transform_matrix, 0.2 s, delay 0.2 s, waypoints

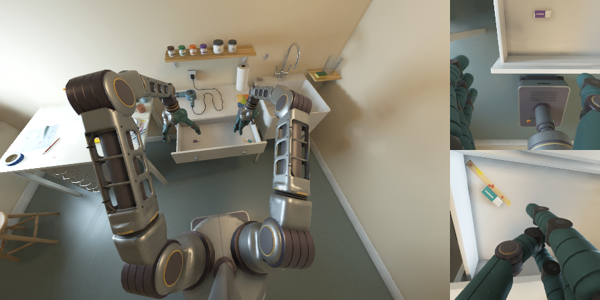R 863 -275 158, 0 17 -98, -11 98 17, 0, tips 0 39 221, 37 14 248, 0 57 251, -37 15 249. L 772 195 280, 0 0 -100, 0 -100 0, 202, tips 0 120 232, 37 -117 234, 0 -117 234, -37 -117 234. Camera 48 -11 1117, 54 -8 -84, -14 -99 0
right matrix: -0.993 -0.115 0.001 0.863 -0.113 0.978 0.174 -0.275 -0.021 0.173 -0.985 0.158; gripper: 0.000; thumb: 0.000 0.039 0.221; index: 0.037 0.014 0.248; middle: 0.000 0.057 0.251; ring: -0.037 0.015 0.249
left matrix: 1.000 -0.001 -0.005 0.772 -0.001 -1.000 0.001 0.195 -0.005 -0.001 -1.000 0.280; gripper: 0.202; thumb: 0.000 0.120 0.232; index: 0.037 -0.117 0.234; middle: 0.000 -0.117 0.234; ring: -0.037 -0.117 0.234

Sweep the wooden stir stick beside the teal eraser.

right matrix: -0.995 -0.095 -0.012 0.858 -0.095 0.987 0.133 -0.257 -0.001 0.134 -0.991 0.187; thumb: 0.000 0.054 0.210; index: 0.037 0.014 0.249; middle: 0.000 0.026 0.248
left matrix: 1.000 0.000 -0.001 0.772 0.000 -1.000 0.001 0.195 -0.001 -0.001 -1.000 0.281
